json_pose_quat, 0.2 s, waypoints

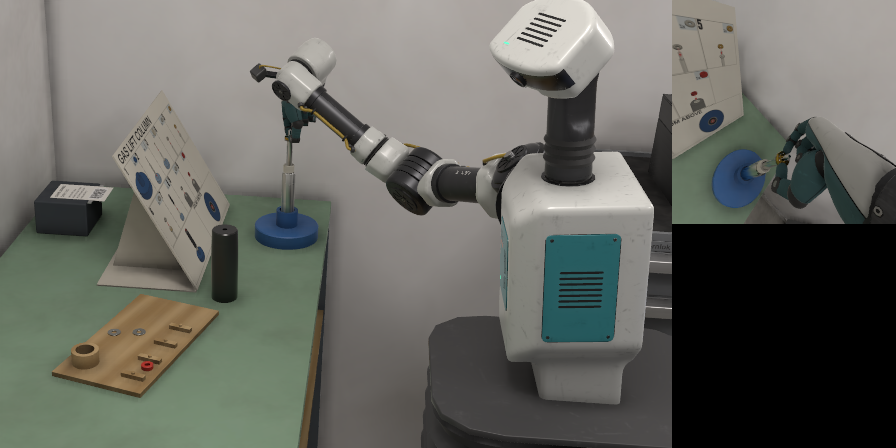R 451 -707 1016, 0 0 -100, 27 -96 0, 8, tips 18 31 106, 18 62 108, 6 45 62, -10 43 56, -22 41 51. Base. Camera 282 1217 1692, 3 -91 -41, -100 -6 5
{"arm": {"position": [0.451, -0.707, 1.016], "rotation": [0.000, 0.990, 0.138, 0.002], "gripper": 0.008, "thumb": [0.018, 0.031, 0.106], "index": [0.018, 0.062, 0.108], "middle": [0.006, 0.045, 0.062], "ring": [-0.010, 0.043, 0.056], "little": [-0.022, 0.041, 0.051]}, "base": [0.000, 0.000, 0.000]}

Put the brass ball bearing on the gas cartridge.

{"arm": {"gripper": 0.000, "thumb": [0.017, 0.033, 0.105], "index": [0.018, 0.059, 0.106], "ring": [-0.010, 0.044, 0.056], "little": [-0.021, 0.041, 0.051]}}
